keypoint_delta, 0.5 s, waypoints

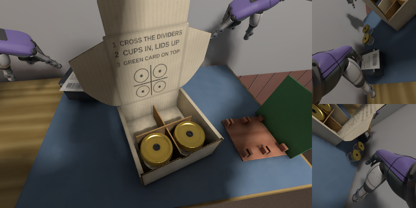R 236 195 463, -1 92 39, -100 0 -1, 69, tips 15 -10 123, 15 104 124, 6 44 74, -10 41 66. L -331 231 326, -20 92 33, -85 0 -52, 68, tips 15 10 124, 15 -103 125, 6 -43 74, -10 -40 66. Base. Camera 396, 0 75 66, 100 0 0

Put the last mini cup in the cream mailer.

R502498496505501501496500501t500500500i500500500m500500499r500500500 L502498496496500499504499504t500501500i500499500m500500500r500500500 B497499500
